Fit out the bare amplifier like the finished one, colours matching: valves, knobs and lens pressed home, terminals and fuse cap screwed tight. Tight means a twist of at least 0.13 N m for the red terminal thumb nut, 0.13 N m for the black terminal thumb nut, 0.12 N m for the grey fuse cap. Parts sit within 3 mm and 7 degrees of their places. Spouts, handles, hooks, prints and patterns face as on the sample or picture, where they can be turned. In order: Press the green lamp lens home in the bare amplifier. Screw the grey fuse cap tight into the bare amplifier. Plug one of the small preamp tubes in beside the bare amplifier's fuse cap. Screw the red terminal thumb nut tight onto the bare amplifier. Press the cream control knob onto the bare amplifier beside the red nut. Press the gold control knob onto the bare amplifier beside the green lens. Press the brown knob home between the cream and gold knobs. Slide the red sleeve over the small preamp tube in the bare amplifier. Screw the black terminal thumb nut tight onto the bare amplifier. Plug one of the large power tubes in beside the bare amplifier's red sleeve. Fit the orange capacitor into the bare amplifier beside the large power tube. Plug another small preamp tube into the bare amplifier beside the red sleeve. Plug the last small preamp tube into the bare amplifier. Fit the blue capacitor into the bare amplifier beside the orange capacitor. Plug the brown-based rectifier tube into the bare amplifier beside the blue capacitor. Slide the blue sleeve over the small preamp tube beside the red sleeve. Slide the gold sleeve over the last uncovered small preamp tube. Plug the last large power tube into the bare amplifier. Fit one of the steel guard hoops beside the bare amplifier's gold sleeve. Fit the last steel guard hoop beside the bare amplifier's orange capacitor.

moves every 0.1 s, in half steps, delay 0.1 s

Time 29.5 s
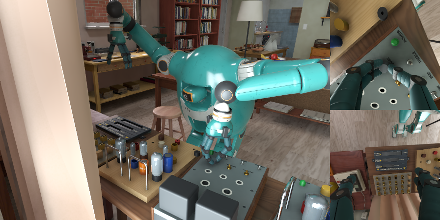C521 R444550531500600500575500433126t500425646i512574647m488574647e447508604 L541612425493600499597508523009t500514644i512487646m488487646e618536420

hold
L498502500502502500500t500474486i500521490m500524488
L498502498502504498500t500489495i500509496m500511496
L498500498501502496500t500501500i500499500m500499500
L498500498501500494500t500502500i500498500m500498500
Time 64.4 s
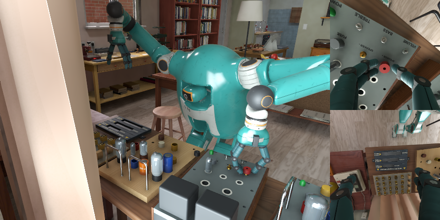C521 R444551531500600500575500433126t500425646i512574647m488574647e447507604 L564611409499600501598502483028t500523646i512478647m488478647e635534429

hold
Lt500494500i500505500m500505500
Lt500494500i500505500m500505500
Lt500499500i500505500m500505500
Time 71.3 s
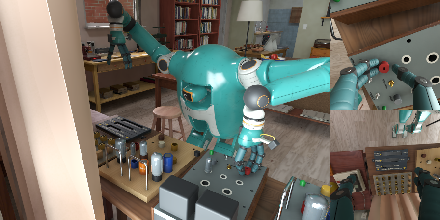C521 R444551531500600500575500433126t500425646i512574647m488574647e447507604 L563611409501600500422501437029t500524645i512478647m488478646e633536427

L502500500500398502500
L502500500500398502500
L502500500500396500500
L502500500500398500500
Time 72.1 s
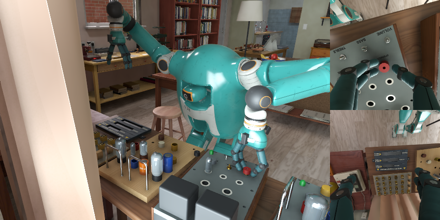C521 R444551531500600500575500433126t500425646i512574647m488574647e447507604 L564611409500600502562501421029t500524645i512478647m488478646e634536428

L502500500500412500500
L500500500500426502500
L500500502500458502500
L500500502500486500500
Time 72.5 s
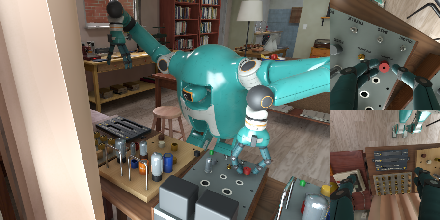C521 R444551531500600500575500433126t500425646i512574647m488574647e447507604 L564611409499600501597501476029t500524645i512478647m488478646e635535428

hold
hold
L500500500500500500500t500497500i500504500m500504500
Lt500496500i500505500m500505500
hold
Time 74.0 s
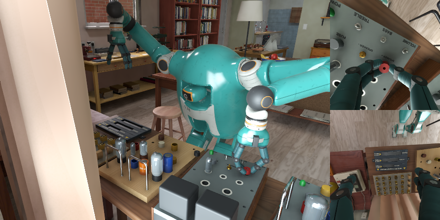C521 R444551531500600500575500433126t500425646i512574647m488574647e447507604 L564611409499600501598501481011t500515644i512486646m488488646e635535428

L500498498500582498500
L498498498500596498500
L498498500500602500500t500477488i500520491m500519492
L500498500500604500500t500474486i500522490m500521491
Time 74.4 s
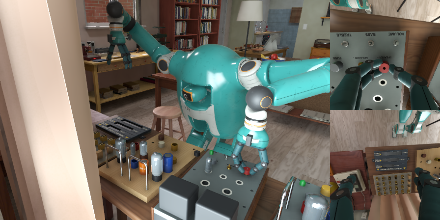C521 R444551531500600500575500433126t500425646i512574647m488574647e447507604 L564611409500600502572501431011t500515644i512486646m488488646e634536428

L500498500500602498500t500471483i500525488m500523489
L500498500498602498500t500470482i500526487m500524487
L500498500500604500500
L500498500500604500500
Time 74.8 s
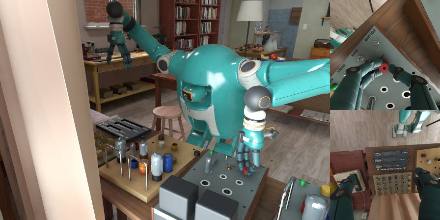C521 R444551531500600500575500433126t500425646i512574647m488574647e447507604 L564611409501600501494501400010t500515644i512487646m488488646e634537427

L500498500500602498500
L500498500498602498500
L500498500498602500500
L502498500500602500500
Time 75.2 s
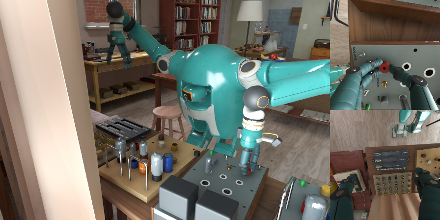C521 R444551531500600500575500433126t500425646i512574647m488574647e447507604 L563611409502600501433502426010t500515644i512487646m488488646e634537427

L502498500500602498500e500492502
L502498498500604498500
L502498498500604500500
L502498498498602500500
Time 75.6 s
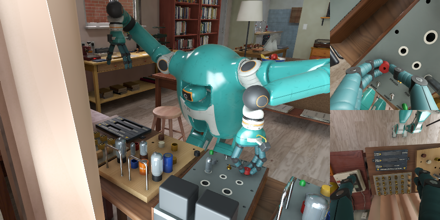C521 R444551531500600500575500433126t500425646i512574647m488574647e447507604 L563611409502600500400502504010t500515644i512487646m488488646e634537427

L502498498498602500500
L502498498500602500500
L502498498500602500500
L502498498500602498500
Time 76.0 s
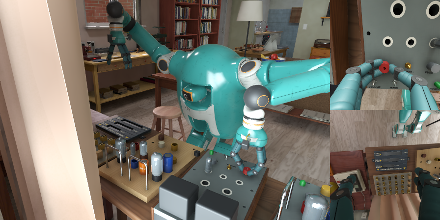C521 R444551531500600500575500433126t500425646i512574647m488574647e447507604 L564611409500600499431501573010t500515644i512487646m488488646e635536428

L502498498500604498500
L500498498500604500500
L500498498500602500500
L499498496500602500500
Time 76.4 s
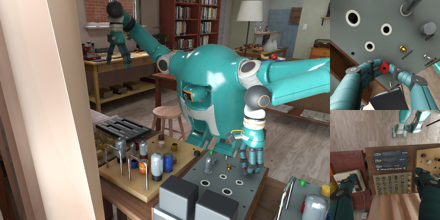C521 R444551531500600500575500433126t500425646i512574647m488574647e447507604 L564611409499600499502501600010t500515644i512487646m488488646e635536428

L499498496500602500500
L500498498500600500500
L500498498500590500500
L500498498500574500500
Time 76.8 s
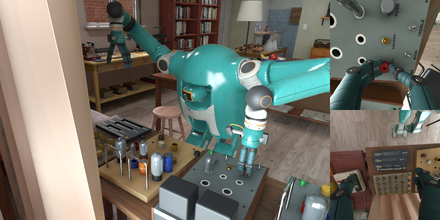C521 R444551531500600500575500433126t500425646i512574647m488574647e447507604 L564611409499600500570501572010t500515644i512487646m488488646e635536429

L500498498500542500500
L500498498500514500500
hold
hold
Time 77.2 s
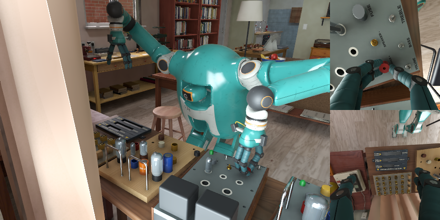C521 R444551531500600500575500433126t500425646i512574647m488574647e447507604 L564611409498600501586501551010t500515644i512487646m488488646e636536429

L498498498500502500500t500484493i500513495m500512495
L498498498500506500500t500501500i500501500m500501500
L500498500t500501500i500499500m500499500
L500498500498500498500t500502500i500497500m500497500
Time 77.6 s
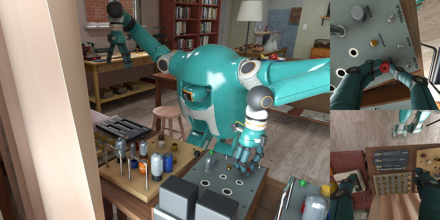C521 R444551531500600500575500433126t500425646i512574647m488574647e447507604 L564611409498600501588501548013t500517645i512486646m488488646e635536428

L500500502498496498500t500502500i500496500m500496500
L500500502500490500500t500505500i500493500m500492500
L500500500500466500500t500506500i500492500m500491500
L500500500500438500500t500503500i500495500m500494500
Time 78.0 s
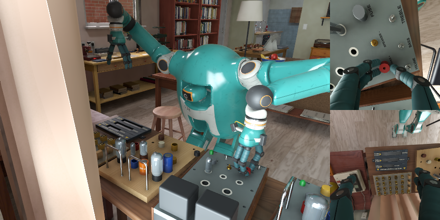C521 R444551531500600500575500433126t500425646i512574647m488574647e447507604 L564611409499600499581501558025t500522645i512480647m488481646e635536428

L500500502500418502500e496494501
L498500502500404502500
L498498500500398502500
L500500500500398500500
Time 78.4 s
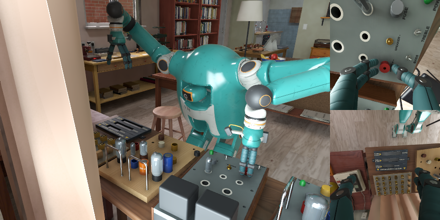C521 R444551531500600500575500433126t500425646i512574647m488574647e447507604 L564611409499600499526501597028t500523645i512478647m488478646e635536428

L498500500500398500500
L498502500500396502500
L500502500500396502500
L500500500500398502500
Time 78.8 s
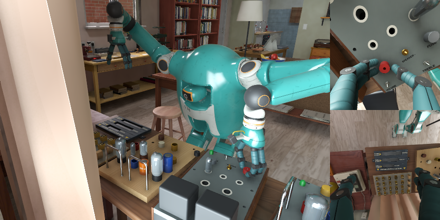C521 R444551531500600500575500433126t500425646i512574647m488574647e447507604 L564611409500600499460501591028t500523645i512478647m488478646e635536428

L498500498500398500500
L498500498500398500500
L498500500500396502500
L500500500500396502500
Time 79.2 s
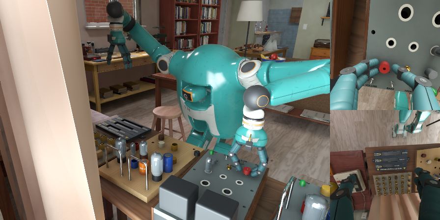C521 R444551531500600500575500433126t500425646i512574647m488574647e447507604 L563611409501600500404501528028t500523645i512478647m488478646e634537427

L502500498500398500500e496494499
L500500498500398500500
L500498498498398502500
L502500500500396502500
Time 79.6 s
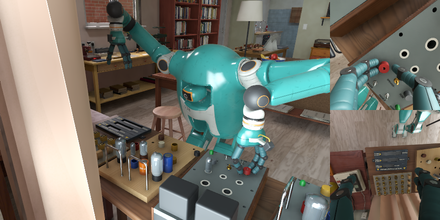C521 R444551531500600500575500433126t500425646i512574647m488574647e447507604 L563611409501600500408501462028t500523645i512478647m488478646e634536427

L502500500500398502500
L500500498500398500500
L500500500500396500500
L502500500500396500500
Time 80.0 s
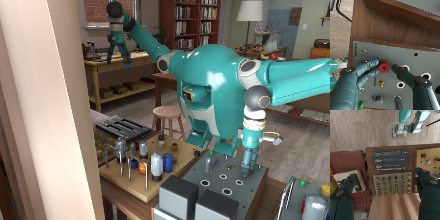C521 R444551531500600500575500433126t500425646i512574647m488574647e447507604 L563611409501600501461501408028t500523645i512478647m488478646e634536427

L502500500500398502500
L502500500500398502500
L502500500500398502500
L500500500500398500500
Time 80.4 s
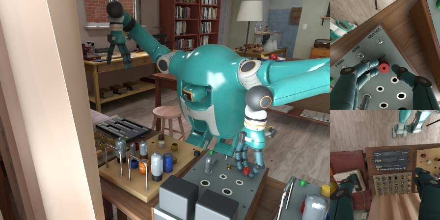C521 R444551531500600500575500433126t500425646i512574647m488574647e447507604 L564611409500600501536501407028t500523645i512478647m488478646e634536428

L500500502500396500500
L502500502500398502500
L502500502500410502500
L500500500500428500500
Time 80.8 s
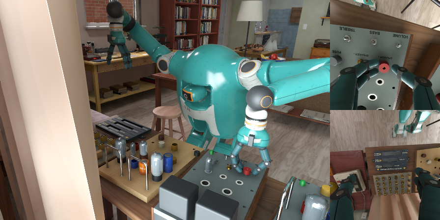C521 R444551531500600500575500433126t500425646i512574647m488574647e447507604 L564611409499600501593501464028t500523645i512478647m488478646e635536428

L498500500500458500500
hold
L500500500500498500500
hold
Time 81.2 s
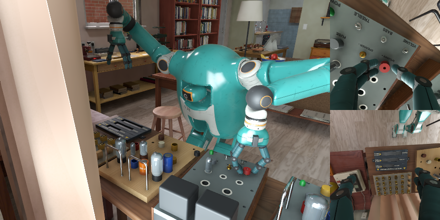C521 R444551531500600500575500433126t500425646i512574647m488574647e447507604 L564611409499600500598501483028t500523645i512478647m488478646e635536428

Lt500497500i500504500m500503500
Lt500496500i500505500m500504500
hold
Lt500496500i500505500m500504500
Lt500496500i500505500m500504500
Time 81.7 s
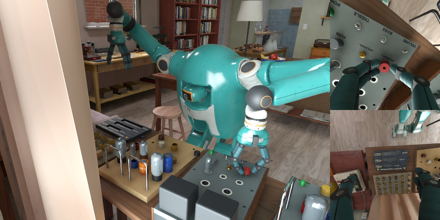C521 R444551531500600500575500433126t500425646i512574647m488574647e447507604 L564611409499600500598501482021t500520645i512482647m488481646e635536428

Li500505500m500504500
Lt500501501i500500499m500504501
Li500500499m500504500
Lt500501500m500504500
Lt500494498i500505499m500504498
Lt500481492i500514495m500513494
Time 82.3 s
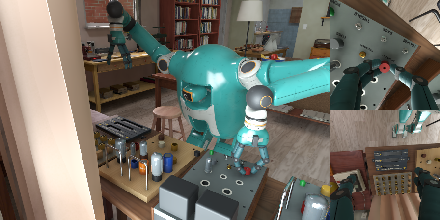C521 R444551531500600500575500433126t500425646i512574647m488574647e447507604 L564611409499600500598501482017t500519646i512483646m488486647e635536428

Lt500479491i500516494m500515493
L502500500500504500500t500478490i500517493m500517493
L500498500500530500500t500478489i500518492m500518492
L500498500500560500500
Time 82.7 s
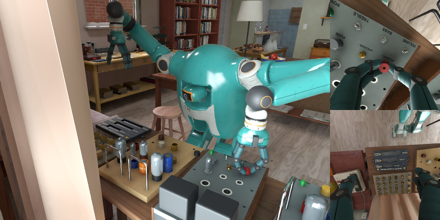C521 R444551531500600500575500433126t500425646i512574647m488574647e447507604 L564611409499600500598501481012t500515645i512485646m488487646e635536428

L500500500500582500500
L500500500500596498500
L500498500500602498500e496496499
L500498502500602498500t500477488i500519492m500519491
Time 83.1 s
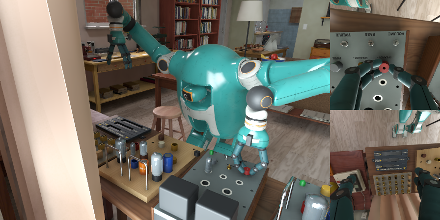C521 R444551531500600500575500433126t500425646i512574647m488574647e447507604 L564611409499600501572501431011t500515645i512486646m488488646e635537428

L500500502500602498500t500474486i500521490m500521490
L500500502500604498500t500471483i500523488m500524488
L502500502500604498500t500470482i500524488
L502500502500604498500
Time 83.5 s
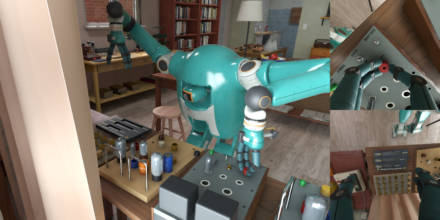C521 R444551531500600500575500433126t500425646i512574647m488574647e447507604 L564611409500600501503501400011t500515645i512486646m488488646e634536428

L502498502500604498500m500524488
L502498502500604498500
L504500499500602498500
L504500499500602498500
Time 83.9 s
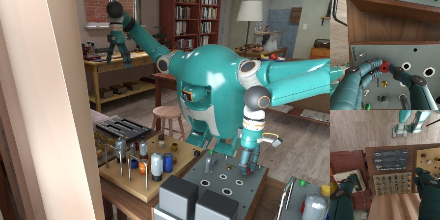C521 R444551531500600500575500433126t500425646i512574647m488574647e447507604 L563611409501600500425501434011t500515644i512486645m488488646e634537427

L504498499500602498500
L504498499500604498500
L504500499500604498500
L503500497500604498500
